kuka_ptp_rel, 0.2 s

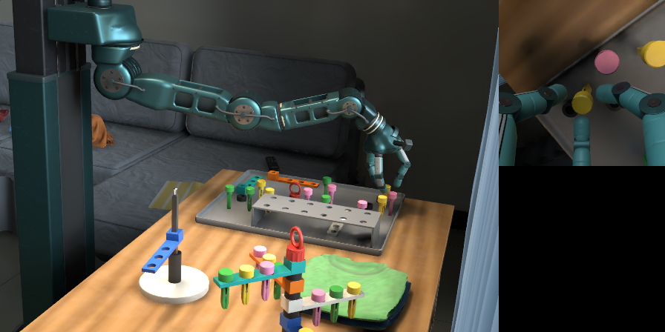R joints -12 73 33 9 -55 167, 777 158 74, 20 5 -98, -90 -38 -20, 36, tips 0 -27 152, 22 13 152, -23 13 153. Torso joints 417. Base. Camera 965 -1640 702, -28 90 -32, 95 31 5

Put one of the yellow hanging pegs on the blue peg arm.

PTP_REL {A1 0.04, A2 -0.49, A3 0.80, A4 0.00, A5 -0.32, A6 0.02}
GRIP(36.1)
